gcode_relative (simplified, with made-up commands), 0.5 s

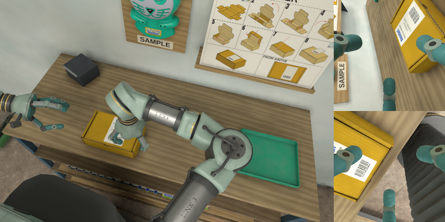R 425 -65 175, 4 0 -100, -99 -9 -4, 74, tips 0 -45 147, 39 23 147, -39 23 146. L 412 201 194, 33 -87 -36, -79 -4 -62, 74, tips 0 45 146, 39 -23 146, -39 -22 146. Base. Camera 133 -266 884, 52 16 -84, 35 -93 4

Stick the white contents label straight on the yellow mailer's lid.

T1 G91 G1 X-2.1 Y-8.1 Z6.6 A0.0 B0.0 C0.0 S74.3
T2 G91 G1 X0.1 Y0.4 Z-0.1
